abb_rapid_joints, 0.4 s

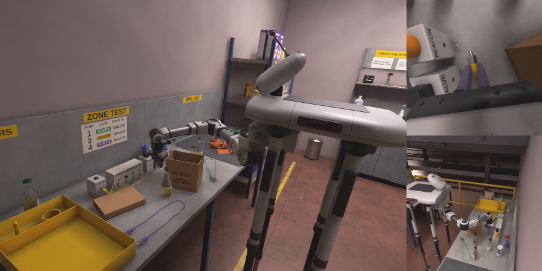R joints 39 95 -95 99 -99 97 -30, 773 20 924, 9 -31 -95, -100 1 -10, 14. Torso joints 658. Base. Camera -13 1025 1562, 43 -85 -32, -88 -48 9
MoveAbsJ [39.5,95.1,-94.9,99.1,-99.4,97.1,-29.6], vmax, fine, tool0;
g_MoveTo 14.1;
Set_torso [658.5];
Set_base [0.0,0.0,0.0];

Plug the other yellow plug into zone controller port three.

MoveAbsJ [39.6,105.4,-88.2,96.5,-88.8,102.3,-33.0], vmax, fine, tool0;
g_MoveTo 0.5;
Set_torso [659.9];
Set_base [0.1,0.0,0.0];
